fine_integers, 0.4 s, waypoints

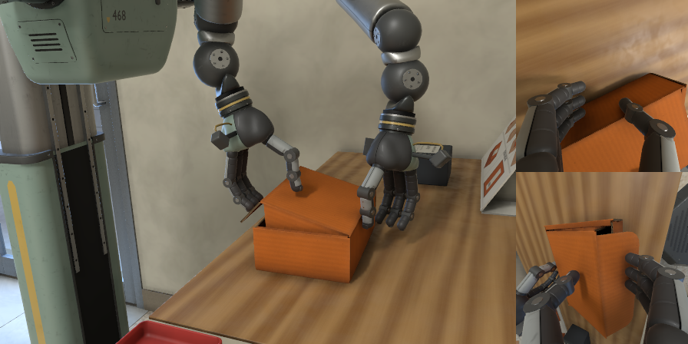R 385 -22 874, 40 -2 -92, -92 1 -40, 69, tips 0 -43 145, 23 42 146, 0 43 146, -23 43 146. L 559 31 821, -11 -23 -97, -43 -86 26, 51, tips 0 35 145, 23 -33 147, 0 -33 147, -23 -33 147. Base. Camera 662 -759 1135, -37 89 -28, 93 37 -5
38458,-2229,87406,-19883,20159,-4292,6864,0,-4347,14489,2303,4224,14636,0,4286,14649,-2303,4281,14615,55907,3075,82112,28103,-6623,-868,5068,0,3531,14499,2303,-3271,14667,0,-3307,14651,-2303,-3287,14650,0,0,0

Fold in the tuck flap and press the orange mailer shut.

40956,-2108,88867,-20201,20445,-3750,6698,0,-4392,14491,2303,4216,14638,0,4201,14652,-2303,4171,14715,55915,3115,82107,28100,-6620,-870,5020,0,3546,14492,2303,-3259,14670,0,-3269,14666,-2303,-3331,14670,11,4,0
